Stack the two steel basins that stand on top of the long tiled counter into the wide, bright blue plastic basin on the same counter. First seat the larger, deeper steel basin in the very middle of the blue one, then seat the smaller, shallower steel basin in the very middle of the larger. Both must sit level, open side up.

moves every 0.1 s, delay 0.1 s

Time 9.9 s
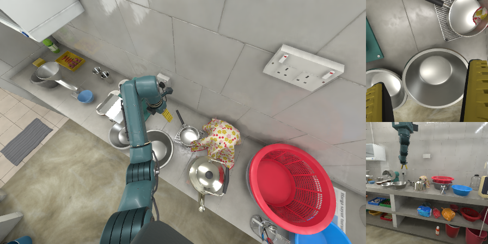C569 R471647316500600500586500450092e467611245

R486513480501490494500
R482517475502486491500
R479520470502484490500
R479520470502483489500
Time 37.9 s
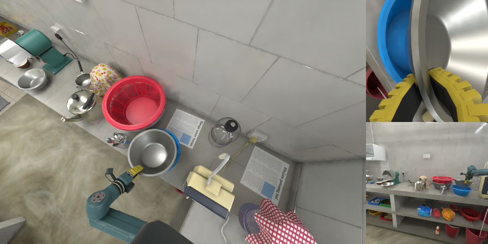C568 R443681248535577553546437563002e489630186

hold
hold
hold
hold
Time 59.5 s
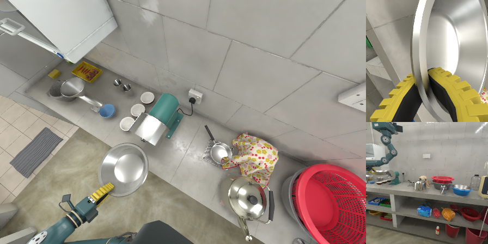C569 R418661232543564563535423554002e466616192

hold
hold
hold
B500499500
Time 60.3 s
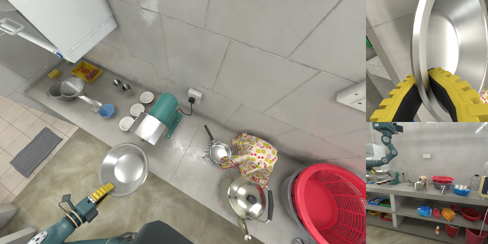C569 R418661232543564563536423554002e466616192

R500500500501500500500 B501481500
B500477500
B500473500
B501470500
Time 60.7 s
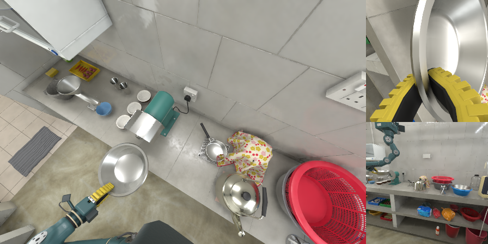C569 R415660236543564563536423553002e462615196

B501466500
B501463500
B501459500
R500499500 B500456500
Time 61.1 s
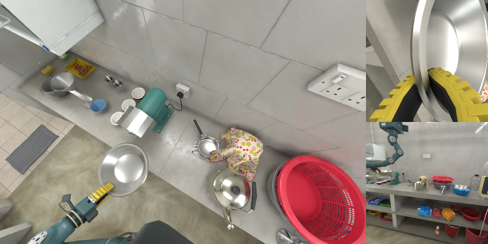C569 R417660232543564564536423553002e464616193

B500453500
B502451500
B502447500
B501444500
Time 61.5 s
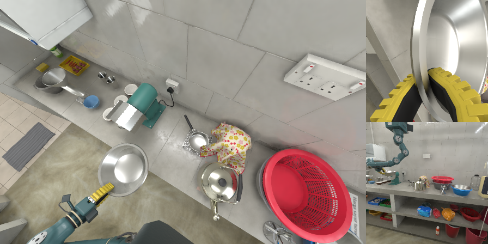C569 R420660231543564564536423553002e466616192

B501442500
B501440499
B501437499
B501434500
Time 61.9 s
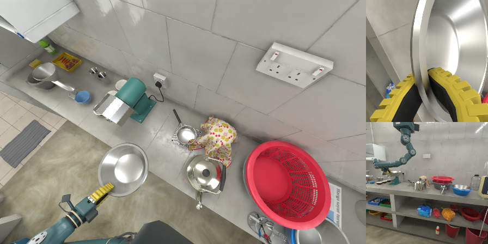C569 R419660230543564564536423553002e465615192

B502432500
B502431500
B501430500
B501428500
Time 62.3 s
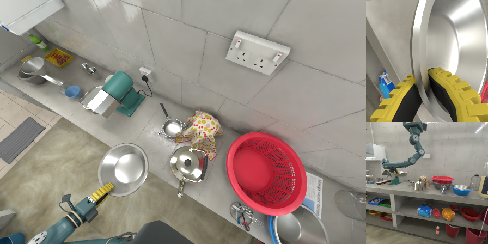C568 R419660231543564564536423553002e464616193

B502426500
B502425500
B501424500
B501423500
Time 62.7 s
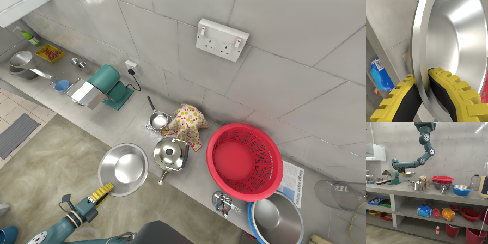C569 R426662226542564564535423554002e475618187

B502423500
B502423500
B502423500
B502422500
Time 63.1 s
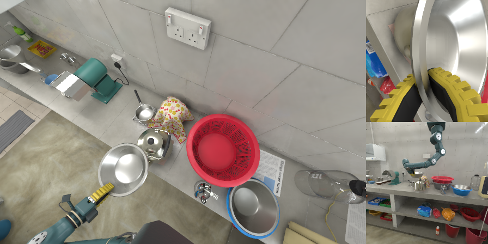C569 R420661228543564564536423553002e465617190

B501422500
B501423499
B502424499
B502424500
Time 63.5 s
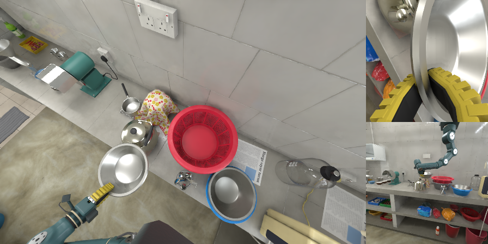C569 R419658226543564564536423553002e464613188

B502425500
B502426500
B502428500
B501429500
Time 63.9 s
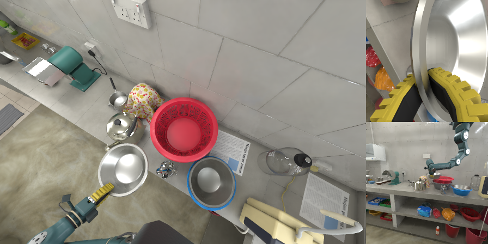C569 R423662228542564564535423554002e472618189

B501431500
B502433500
B502435500
B501437500
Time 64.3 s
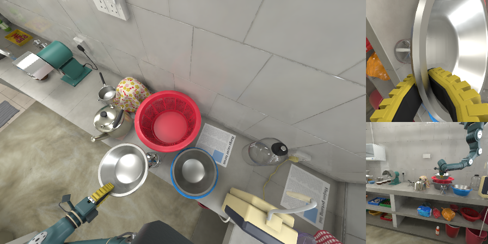C569 R418661232543564564536423553002e463616194

B501439500
B502442500
B502445500
B501447500
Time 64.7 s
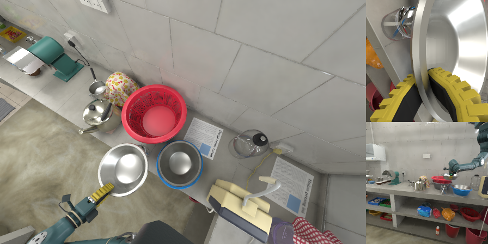C568 R417659227543564564535423553002e463614189

B501450500
B501453500
B501457500
B501460499
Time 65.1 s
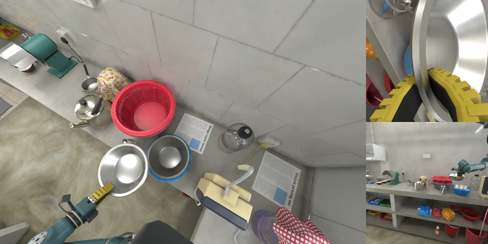C569 R419661230542564564535423554002e466616192

B501463499
B501466500
B501470500
B500474500
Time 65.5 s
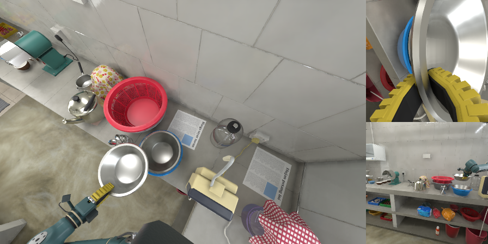C568 R418660229543564563536423553002e464616190

B500477500
B501481500
B501485500
B500489500
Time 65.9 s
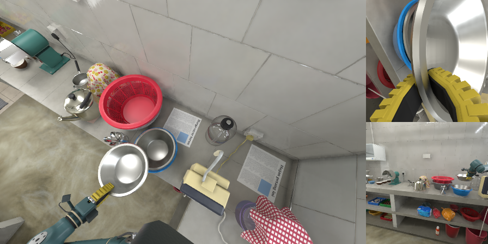C569 R415661234542564564535423553002e463616195

B500493500
B500496500
hold
hold
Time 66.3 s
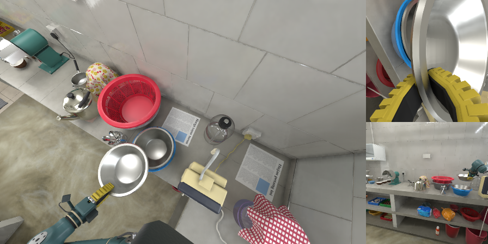C568 R422663234542564564535423554002e471618195

hold
hold
hold
hold
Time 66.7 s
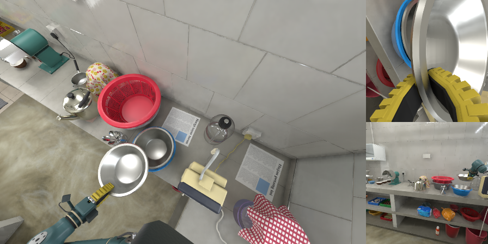C568 R422663234542564564535423554002e471618195

hold
hold
hold
hold
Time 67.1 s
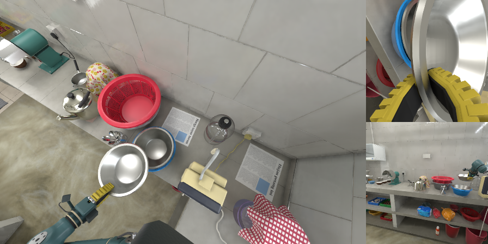C568 R422663234542564564535423554002e471618195

hold
hold
hold
hold
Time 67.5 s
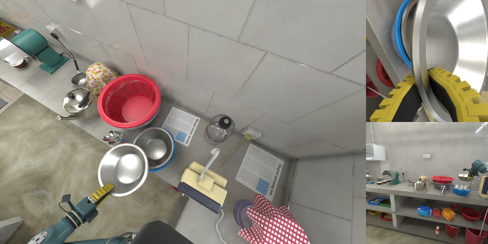C568 R422663234542564564535423554002e471618195

hold
hold
hold
hold
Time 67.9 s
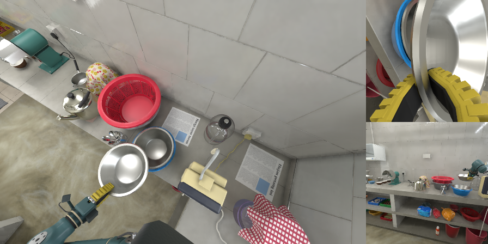C568 R422663234542564564535423554002e471618195

hold
hold
hold
hold
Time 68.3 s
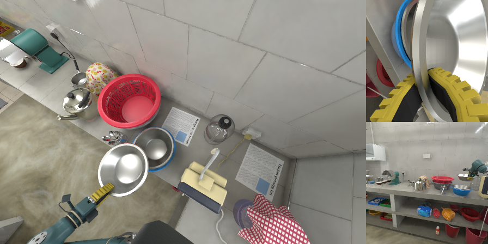C568 R422663234542564564535423554002e471618195

hold
hold
hold
hold
